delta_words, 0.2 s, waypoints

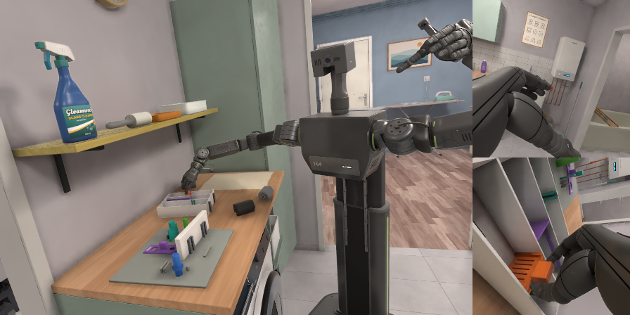R -307 449 1306, -53 85 5, -11 -1 -99, 19, tips 12 17 105, 13 60 106, 5 37 58, -8 35 51, -18 34 47. L 346 -22 546, -91 40 -12, 2 34 94, 81, tips 13 10 103, 18 -89 104, 3 -89 105, -11 -90 102, -24 -88 86. Base. Camera 521, -3 23 97, 99 12 0

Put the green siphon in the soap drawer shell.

R up 27 near 4 open 10t500494500i500508500m500499503r500500502l500499502 L right 0 B500500500
